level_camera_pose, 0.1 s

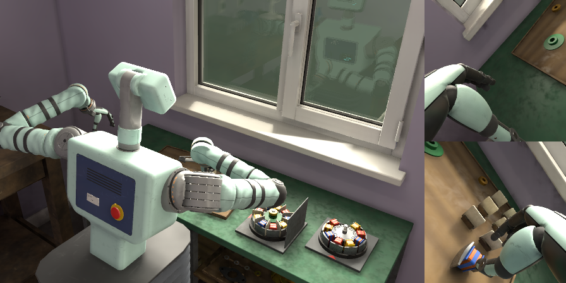R -3 925 1372, 1 100 0, 32 0 95, 20, tips 12 17 104, 12 62 105, 6 36 62. L -430 813 1550, 0 100 0, -58 0 -82, 81, tips 13 10 103, 18 -89 104, 3 -90 105. Base. Camera 1782, 1 49 87, 100 -1 0
R499731593501600500532500595020t500500500i500500500m500500500 L393703638500600500442500418081t500500500i500500500m500500500 B500500500

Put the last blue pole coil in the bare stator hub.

R499732593501600500532500595020
